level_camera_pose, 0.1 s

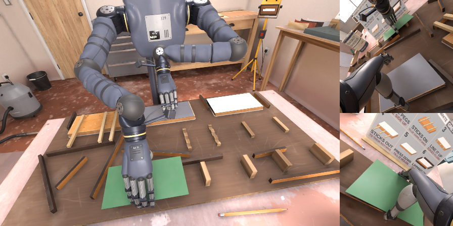R -89 433 226, 0 100 -1, 14 -1 -99, 96, tips 14 -22 118, 21 112 121, 4 108 124, -12 110 120, -28 101 104. L -52 410 569, -1 100 -1, -16 1 99, 96, tips 15 28 114, 21 -121 115, 4 -121 116, -12 -122 112, -28 -117 93. Base. Camera 482, -4 63 78, 100 6 0
R478608306500600499514499401096t500500500i500500500m500500500r500500500l500500500 L487603392499600499484501599096t500500500i500500500m500500500r500500500l500500500 B500500500

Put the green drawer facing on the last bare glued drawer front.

R478609307500600500514500401096t500498499i500502499m500502499r500501499l500501499 Ll499498498
